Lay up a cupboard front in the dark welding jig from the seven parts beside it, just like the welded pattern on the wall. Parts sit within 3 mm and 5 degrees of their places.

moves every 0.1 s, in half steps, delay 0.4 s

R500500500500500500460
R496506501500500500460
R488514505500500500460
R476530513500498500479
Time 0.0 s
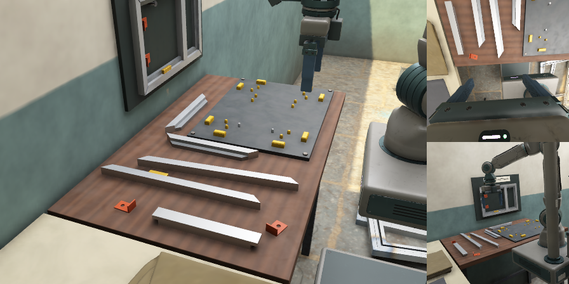C530 R549574446500600500537500593110e628498476

R460546519
R447564524500498500500
R437576528500498500500
R433580529
R433582529500498500500
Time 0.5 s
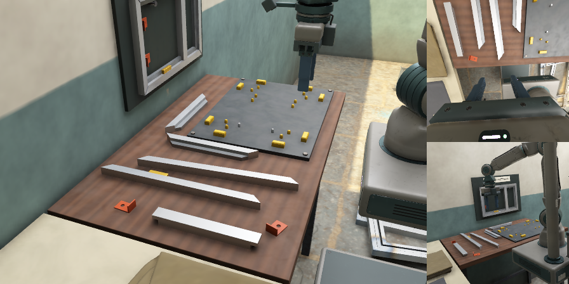C530 R545578448500600500536500593056e626498475

R433582531500498502500
R433582531501496502500
R433580531
R433582529500498500500
R433582531500498502500
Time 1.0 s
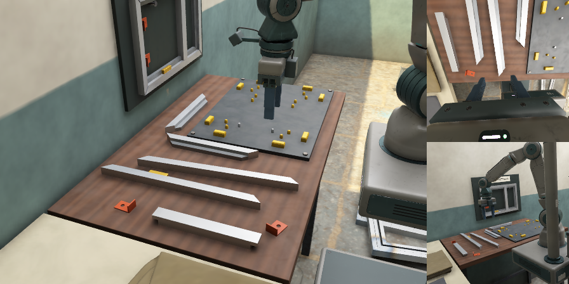C530 R529597455501600500535500594056e607500473

R433582531500498502500
R437576528500496502500
R442568525
R456552520
R470536513
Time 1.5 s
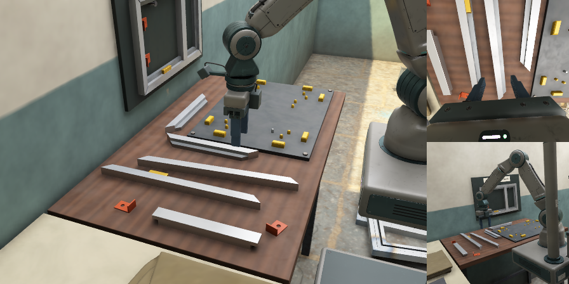C530 R512618462500600500532500595056e584508473

R484518506
hold
R500500502
R500500500
hold
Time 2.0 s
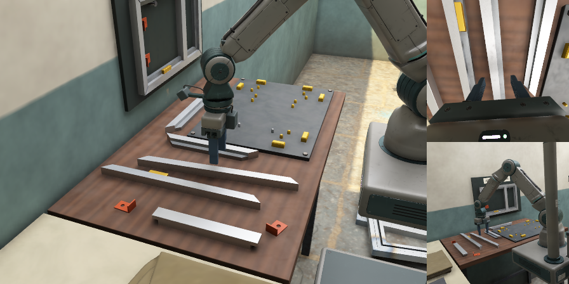C530 R501631467500600500531500595056e568518475

R500502500
R499512498
R497524497
R497542497502498499500
R497552497
R499548498500500500500
R498532500
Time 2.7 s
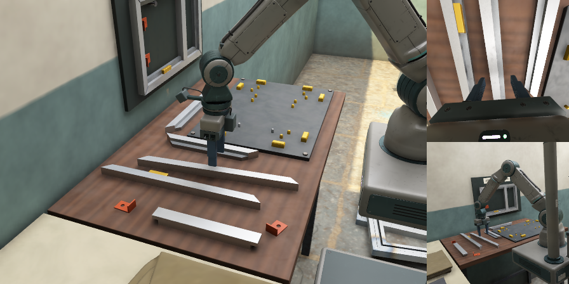C530 R500633467500600500531500595056e567519475

R501516502
hold
hold
hold
R500498500500500500460
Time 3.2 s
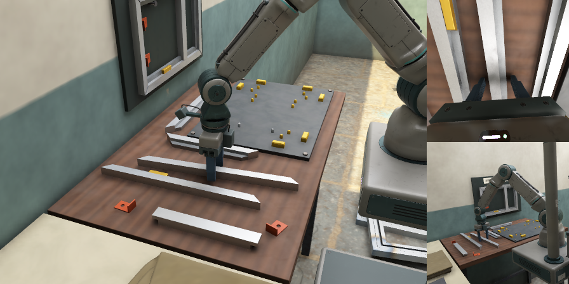C530 R499644467500600501531500595056e561524474

R500498500500500500460
R500500500500500500464
hold
R500496500
R500486500
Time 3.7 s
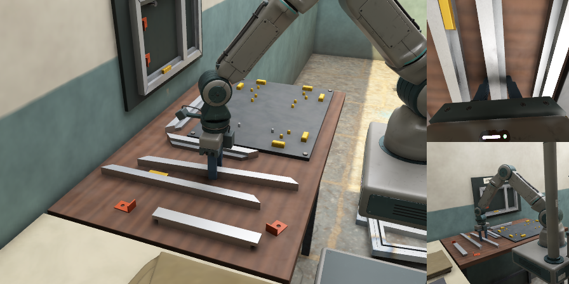C530 R499644467500600501531500595036e561524474

R500470500
R500450502500502500500
R501436513500506500500
R507440539500518500500
R512454569500532500500
R515474595500544500500
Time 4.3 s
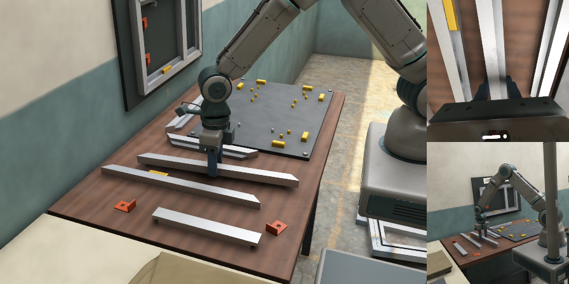C530 R499640467500600501531499595035e562523474

R516488607500550500500
R519496612500552500500
R519498614500554500500
R521498614500554500500
R521498613500552500500
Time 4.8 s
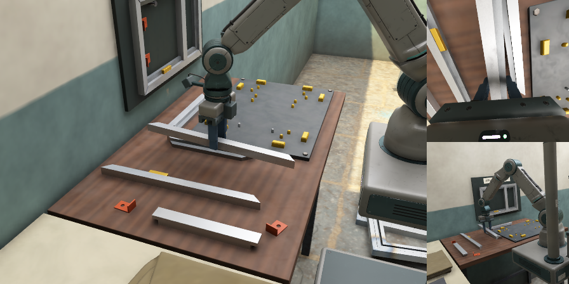C530 R502629481500600500553500585035e569517478

R519498612502552500500
R519498612502552500500
R519498612500554500500
R519498614500554500500
R519498612502552500500
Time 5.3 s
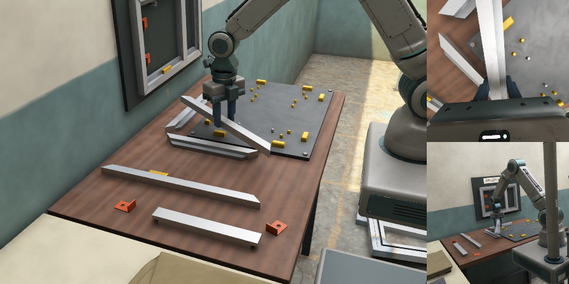C530 R507629510500600500586500552035e571517487

R519500612502552500500
R519502612500552500500
R520508610500552500500
R518514601502548500500
R515518586502540500500
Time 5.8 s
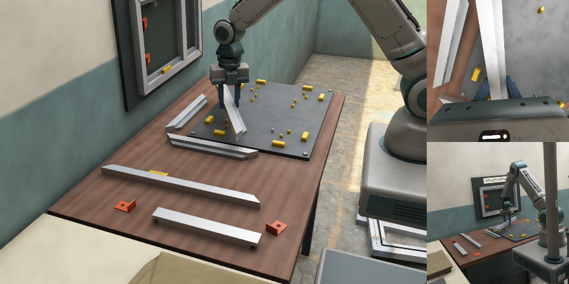C530 R512629538500600500600500507035e569520496

R512516561501528502500
R507512537500518500500
R502504515500508500500
hold
R500498500
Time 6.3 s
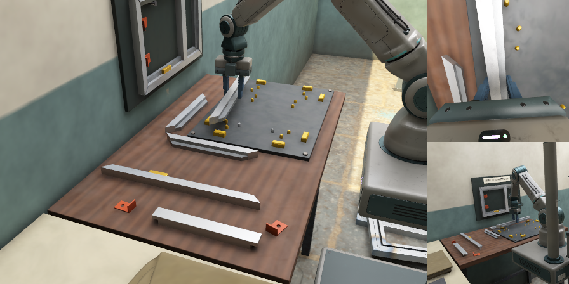C530 R516632561500600500595500469035e565527507

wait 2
R500502498500502500500
R499506498
R499512498
R498518500
R500520500
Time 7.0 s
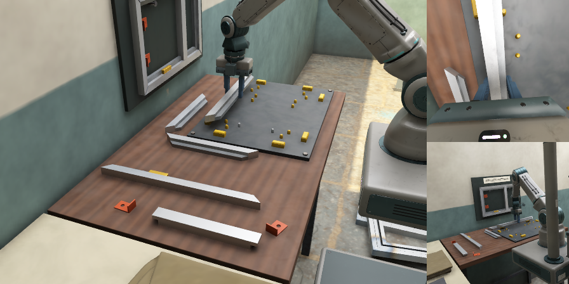C530 R516634566500600500592500461035e564529510

R500520500
R500518500
R500514500
R500508500
hold
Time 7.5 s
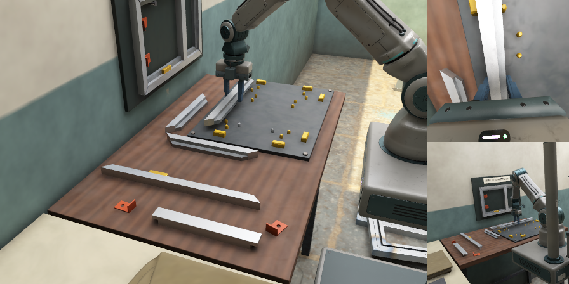C530 R516637566500600500592500460035e563531510

hold
R500498500
hold
R500500500500500500512
hold
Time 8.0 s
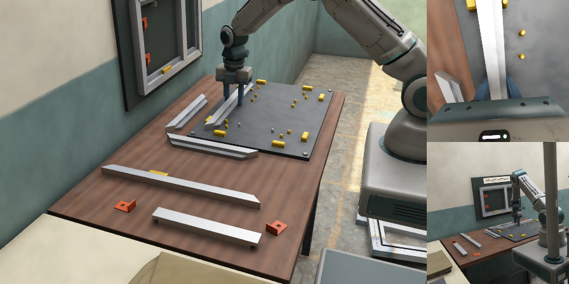C530 R516641566500600500592500460035e562532511

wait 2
R500496500
R500486500
R498472500
R498454493500498500500
R493446480500492500508
R484454451500480500500
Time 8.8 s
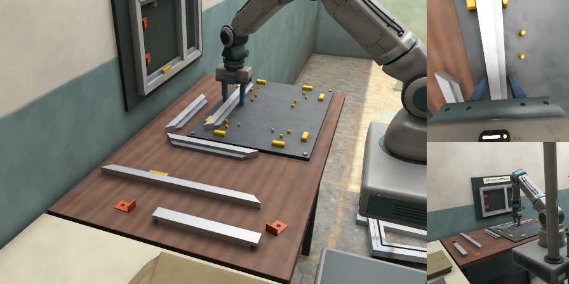C530 R516641566500600500592500460047e562532511

R474470421500468500500
R465486401500460500500
R463496394500458500500
R460502389498456500500
R460502389500456500500
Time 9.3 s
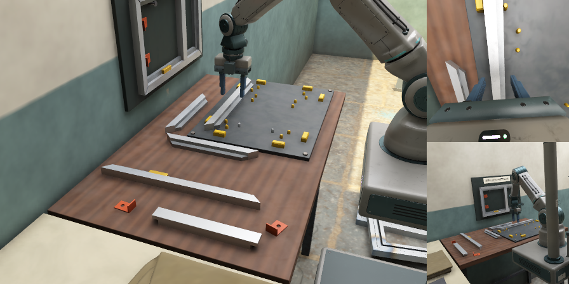C530 R515630562500600500594500466055e565527507

R462502387500456500500
R462502387500454500500
R462502389500454500500
R460504389500456500500
R460502389500456500500
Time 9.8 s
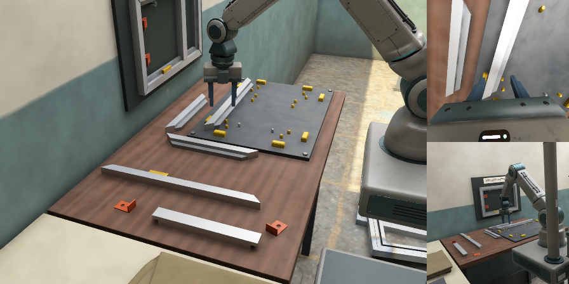C530 R505629535500600500600500502055e566522495

R462502389498456500500
R462502389498456500500
R462504389500456500500
R462504389500456500500
R462502389500454500500
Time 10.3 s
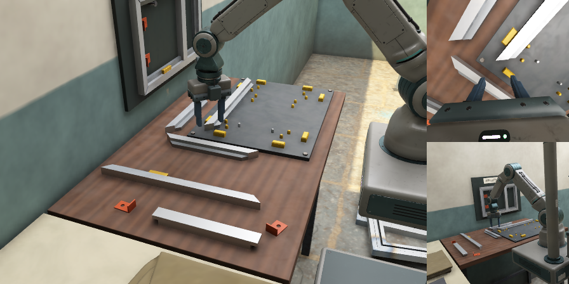C530 R495630507500600501591500541055e564522485

R460502389500454500500
R461502391500456500500
R464502396500460500500
R471502410500464500500
R477502434500474500500
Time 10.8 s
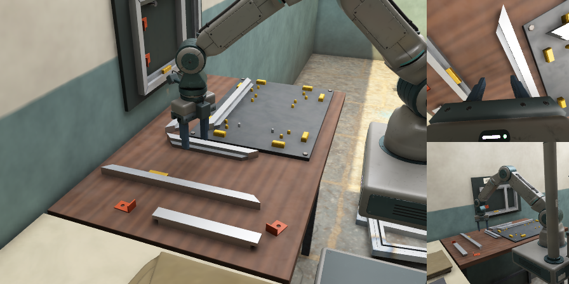C530 R485630479500600500569500573055e559526476

R485502459500484502500
hold
R499500496
R500500502498500500500
hold
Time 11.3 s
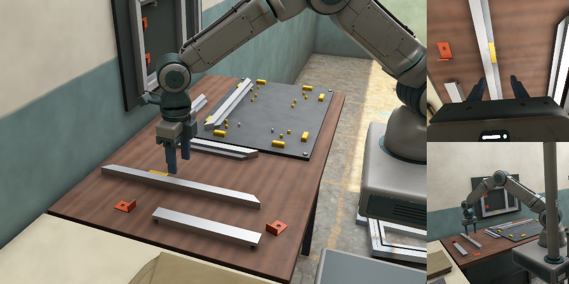C530 R477631456500600501541499591055e554533467

hold
hold
R502510499
R502524500
R502544500
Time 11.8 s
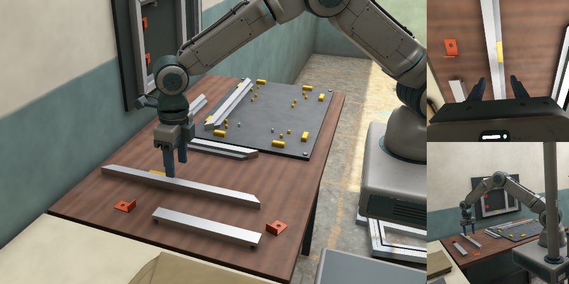C530 R476631454500600500539500592055e553534466

R502556500
R502552500
R500536500
R500516500
R500506500
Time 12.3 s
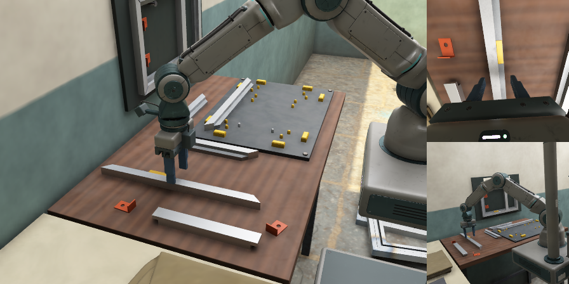C530 R477637454500600500539500592055e552535466

hold
hold
R500500500500498500460
R500498500500498500460
R500500500500500500464
hold
